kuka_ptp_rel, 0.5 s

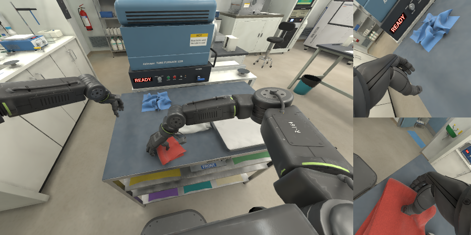R joints 86 31 -102 111 94 -48 -24, 399 8 18, 1 -9 -100, -15 99 -9, 51, tips 12 7 104, 17 71 106, 3 71 105, -11 72 102, -23 74 92. L joints 109 38 -121 87 86 -49 44, 615 187 92, -14 2 -99, -98 16 14, 41, tips 13 -13 105, 18 -66 105, 3 -66 105, -11 -67 102, -23 -68 91. Torso joints 614. Base. Camera 133 -15 505, 68 -13 -72, -19 -98 0

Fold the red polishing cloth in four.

R: PTP_REL {A1 0.28, A2 0.14, A3 -0.26, A4 0.23, A5 -0.48, A6 -0.33, A7 0.31}
R: GRIP(42.0)
R: SET_thumb({thumb_x -0.1, thumb_y 5.9, thumb_z 0.0})
R: SET_index({index_x -0.1, index_y -4.9, index_z 0.0})
R: SET_middle({middle_x 0.0, middle_y -4.8, middle_z 0.6})
R: SET_ring({ring_x 0.1, ring_y -6.7, ring_z 0.0})
R: SET_little({little_x 0.1, little_y -6.2, little_z 0.1})
L: GRIP(40.5)
